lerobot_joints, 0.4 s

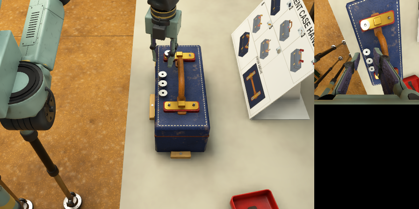R joints -85 112 64 111 59 105 -105, 586 148 1008, 0 1 -100, 94 -35 0, 33. Torso joints 577. Base. Camera 521 -524 1639, 4 62 -78, 100 -8 -1
{"j1.pos": -84.6, "j2.pos": 112.1, "j3.pos": 63.6, "j4.pos": 111.0, "j5.pos": 59.4, "j6.pos": 104.6, "j7.pos": -104.8, "grip.pos": 28, "t1.pos": 577.4, "forward.pos": 0.0, "left.pos": 0.0, "turn_left.pos": 0.0}

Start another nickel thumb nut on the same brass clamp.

{"j1.pos": -85.1, "j2.pos": 110.9, "j3.pos": 66.3, "j4.pos": 115.2, "j5.pos": 60.6, "j6.pos": 101.0, "j7.pos": -122.2, "grip.pos": 28, "t1.pos": 577.7, "forward.pos": 0.0, "left.pos": 0.1, "turn_left.pos": 0.0}
